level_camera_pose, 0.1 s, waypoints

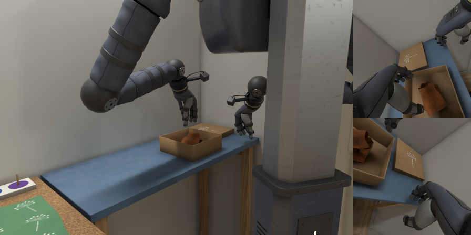R 265 305 1013, 19 98 3, -32 3 95, 46, tips 14 16 124, 21 77 126, 4 77 126, -12 78 121, -28 80 110. L 44 243 1001, 0 100 -6, -38 -6 -92, 76, tips 14 -1 125, 21 -92 126, 4 -92 125, -13 -93 122, -27 -91 108. Base. Camera 357, -1 22 97, 100 3 0
R566576503519598503468503595046t500500500i500500500m500500500r500500500l500500500 L511561500500600494462494408076t500500500i500500500m500500500r500500500l500500500 B500500500

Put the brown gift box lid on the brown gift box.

Rm500499500 L508558507501599485495485401076l499497499
